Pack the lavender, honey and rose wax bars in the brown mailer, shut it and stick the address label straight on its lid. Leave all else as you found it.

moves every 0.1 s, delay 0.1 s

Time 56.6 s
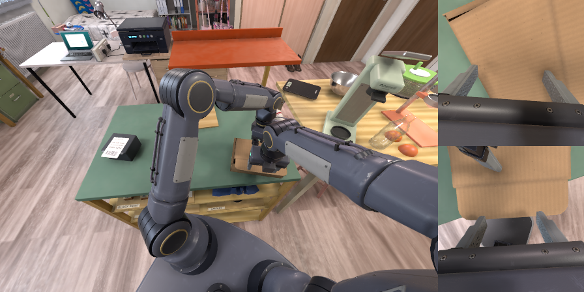C551 R540629321502598517599500486080e557531245 L547638354507599489442495419105e485547319

R494528498e487505514 L487494512500519501500
R498516499e495503510 L476493521500520501500
R500510499e497502507 L470498527499520500500
R500506500e498501505 L470507528499519500500
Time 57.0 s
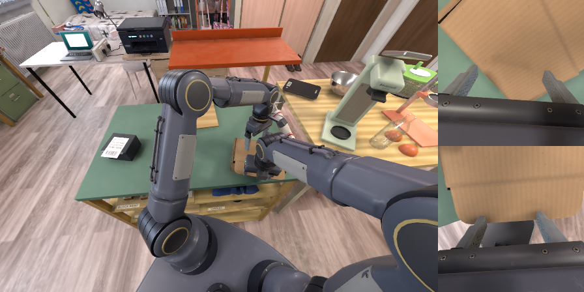C551 R538640321503599517599500485080e551533251 L539636362502599486419493442104e482550324

R500505500e499502504 L472517526500520501500
R500505500 L479521516500518501500
R500507499 L490518503500512501500
R500510499 L497512495500507500500
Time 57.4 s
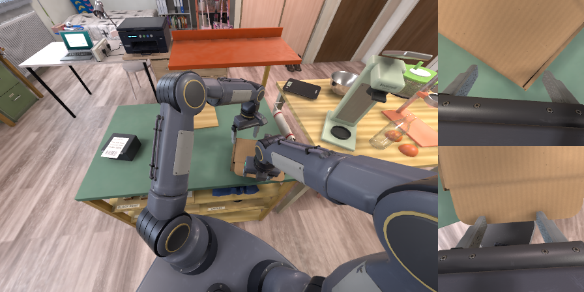C551 R538642321503599517599500485080e550533253 L531644369497599485407492463104e480554329

R501514500 L500505495
R501517501 L500501497
R501519503
R501520503
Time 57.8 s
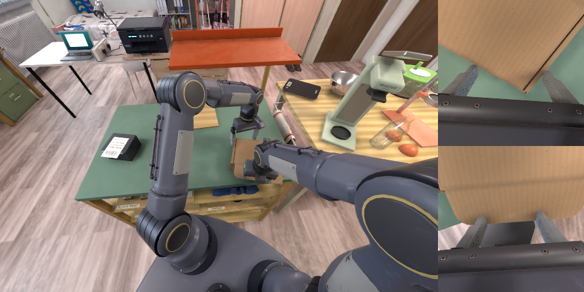C551 R539647321503598517599500485080e549534256 L531645369497599486406493466105e480554329

R500522502
R500521500
R501521500
R501515501
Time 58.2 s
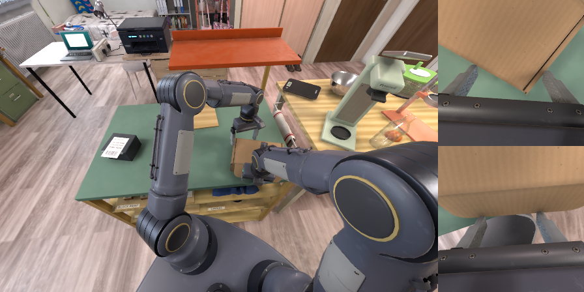C551 R539655323503598517599500485080e546537262 L531645369497599486406493465105e480554329

R501507503
R502497506
R502485509
R501476510501500501500
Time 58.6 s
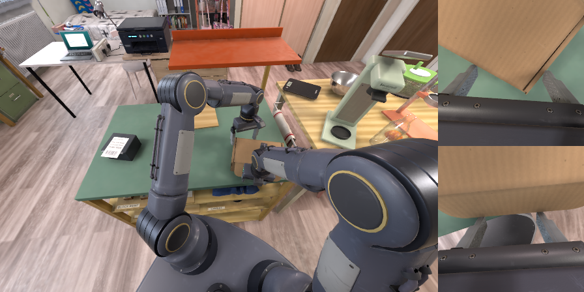C551 R539654324503599516599499485080e547537263 L531645369497599486407492465105e480554329

R501474509500500501500
R501476510499500501500
R501480511499500501500
R501486512499500501500
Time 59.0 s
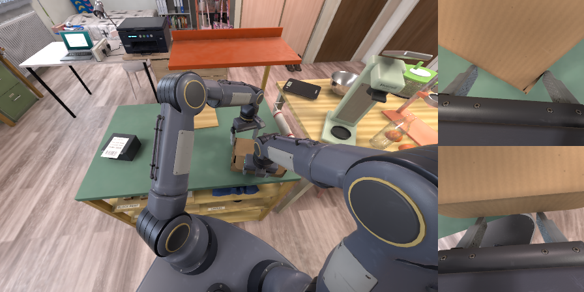C551 R540645327502599514599500485080e550536260 L530645369497599487407492465105e480554329

R502492513499500501500
R502497513498500500500 L501498497498502504500
R501498512497500501500 L501495498496505510500
R501498509496500501500 L502493500494508515500
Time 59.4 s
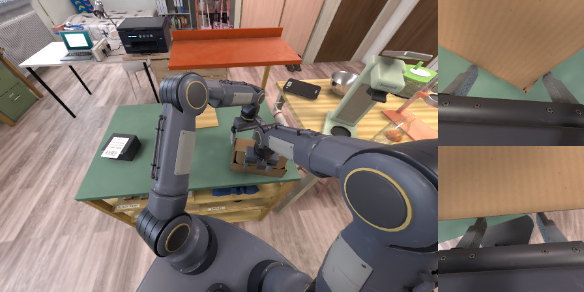C551 R540644332502599510599499485080e550537263 L531645369493599485407488466105e481554329

R501497505496500501500 L503493501494510516500
R501498502497500501500 L504493499495505515500
R500498500498500500500 L504494495496497513500
R500498500498500500500 L505495492497490510500
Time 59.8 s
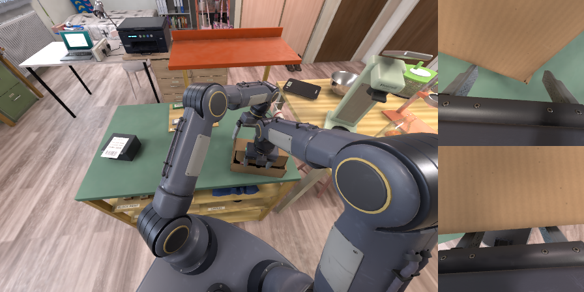C551 R540643334501600504599500485080e550539268 L532642370469592479411464474104e495563331

L504496490497485506500
L503499490499485501500
R500499500501500500500 L501502491502488495500
R500498499505500500500 L500503492504492491500
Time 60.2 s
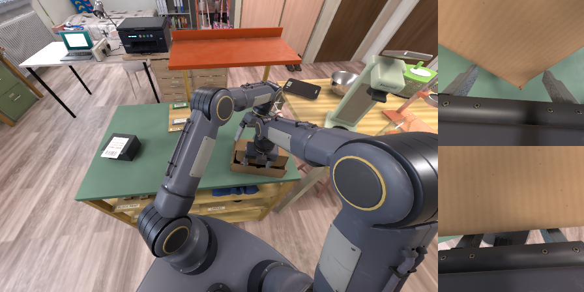C551 R540643334501600503599500485080e550540268 L533641367470591472418460459105e497565332

R500498499511500499500 L500504493504494490500
R500497499516500497500 L500505494506496491500
R500497498518500497500 L500505495508498493500
R499494493513500498500 L500504495511499495500
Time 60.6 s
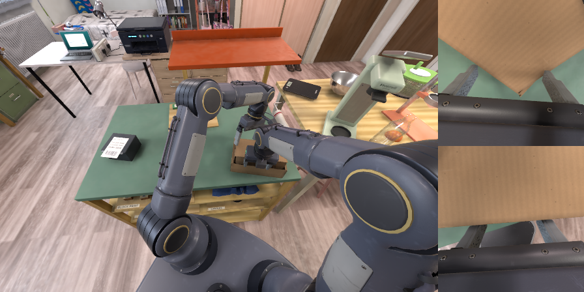C551 R540643333504597522599500485080e549536260 L533643366485597480417477450105e488556329

R498491487503501500500 L500504496514500497500
R497487484496501501500 L500504496516500499500
R497482483492500501500 L500504497516500499500
R498478486492500501500 L500503497513500499500
